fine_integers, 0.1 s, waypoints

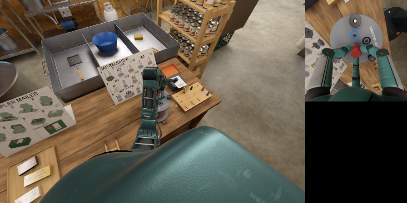R 362 -387 229, -1 -1 -100, -31 95 -1, 24, tips 0 -20 151, 18 10 152, -17 10 152. Base. Head -46 57. Camera 78 -51 840, 37 -39 -84, -72 -69 0
36166,-38733,22929,4918,-30960,131,2393,0,-2040,15135,1755,1013,15191,-1744,1007,15172,0,0,0,-8045,10008

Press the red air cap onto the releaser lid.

36164,-38685,22640,4928,-30975,13,919,0,346,13767,-1235,-881,12900,1160,-696,13170,1,0,-3,-7951,10008
